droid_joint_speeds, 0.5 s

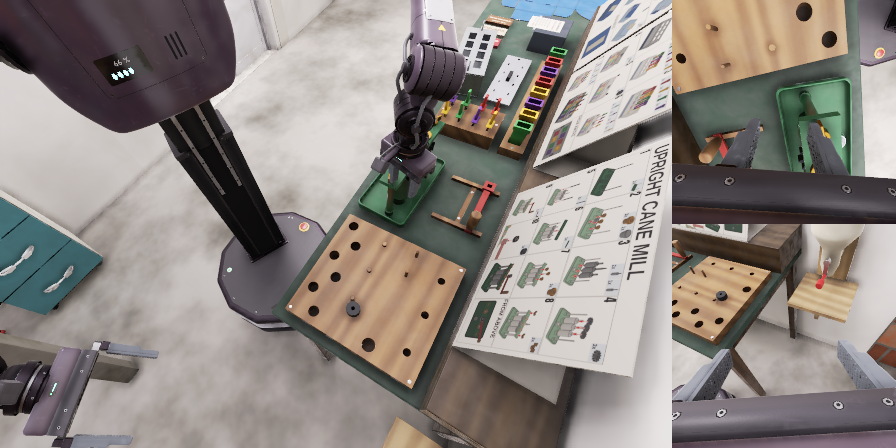R joints 49 86 -88 106 -10 23 55, 463 -282 213, 47 67 -57, 82 -57 0, 110. L joints 50 78 -74 115 -73 -17 42, 351 343 165, 0 1 -100, -99 -14 0, 49. Torso joints 831. Base. Camera 680 17 766, -47 20 -86, 53 84 -9

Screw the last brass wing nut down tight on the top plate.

[0.00, 0.00, 0.00, 0.01, 0.00, 0.00, 0.00, 0.00, -0.13, 0.27, -0.02, 0.18, 0.18, 0.00, 0.37, 0.56, 0.000, 0.000, 0.000, -0.002]
